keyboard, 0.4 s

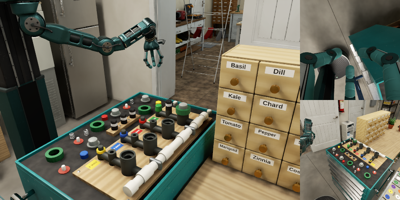R 11 426 1399, 13 98 -11, 5 -12 -99, 36, tips 0 -27 152, 23 13 152, -23 13 152. Base. Camera 504, -2 42 91, 100 4 0

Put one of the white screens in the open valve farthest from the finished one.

> d7 f4 s19 i8 e34 j4
